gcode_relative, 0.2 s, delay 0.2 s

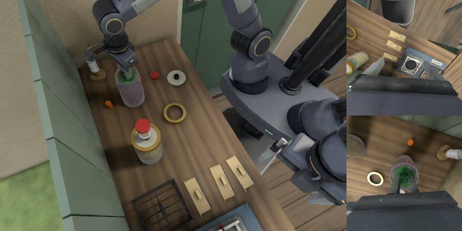R 457 -426 174, 0 0 -100, 0 -100 0, 21. L 427 126 310, 0 0 -100, 0 100 0, 110. Base. Camera 662 9 764, -32 -31 -90, -72 70 1

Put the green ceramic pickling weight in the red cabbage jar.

T1 G91 G1 X-0.1 Y-0.1 Z-10.7 A0.0 B0.0 C0.0 S0.0
